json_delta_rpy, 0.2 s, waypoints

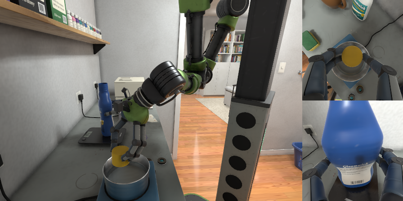R 461 324 1039, 52 81 -26, 84 -54 0, 101, tips 0 -56 145, 12 64 146, -12 59 146. L 109 517 1057, -1 50 -86, 100 0 -1, 41, tips 0 29 145, 12 -28 146, -12 -29 146. Camera -195 748 1315, 62 -73 -29, -76 -65 1

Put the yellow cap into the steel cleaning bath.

{"right": {"position": {"x": -0.6, "y": -0.1, "z": 2.1}, "rotation": {"roll": 0.1, "pitch": -0.2, "yaw": 0.0}, "grip": 0.68, "thumb": {"thumb_x": 0.0, "thumb_y": 31.1, "thumb_z": -1.1}, "index": {"index_x": 0.0, "index_y": -25.5, "index_z": 1.7}, "middle": {"middle_x": 0.0, "middle_y": -24.3, "middle_z": 0.3}}, "left": {"position": {"x": -1.2, "y": 5.6, "z": -32.6}, "grip": 0.21, "thumb": {"thumb_x": 0.0, "thumb_y": -26.4, "thumb_z": -8.4}, "index": {"index_x": 0.0, "index_y": 21.9, "index_z": -6.9}, "middle": {"middle_x": 0.0, "middle_y": 23.7, "middle_z": -7.8}}}
